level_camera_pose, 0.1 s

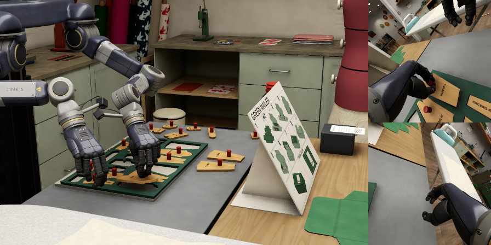R -234 500 1171, 0 100 0, 63 0 -78, 30, tips 15 24 124, 24 69 125, 6 69 125, -10 40 66, -22 39 60. L -127 551 1345, 4 99 -13, -51 13 85, 8, tips 15 -34 125, 23 -57 126, 7 -56 125, -10 -41 63, -21 -39 57. Base. Camera 612, 0 29 96, 100 1 0
R442625543500600500563500422030t500500500i500500500m500500500r500500500l500500500 L468638586504599487449513585008t500500500i500500500m500500500r500500500l500500500 B500500500

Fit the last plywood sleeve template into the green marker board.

L468638586504599486449514585000t500497499i500502499m500501500
